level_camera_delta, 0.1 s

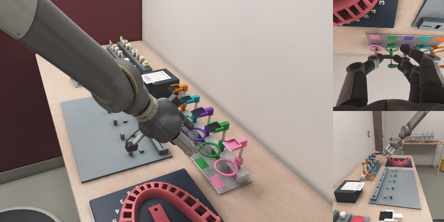R 76 467 558, 58 75 33, -46 -4 89, 25, tips 0 -26 177, 30 39 178, 0 23 178, -30 39 178. Base. Camera 1463, 2 56 83, 100 -4 0

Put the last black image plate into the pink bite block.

R511494483508500483485t500511497i500500500m500481493r500500500 B500500500
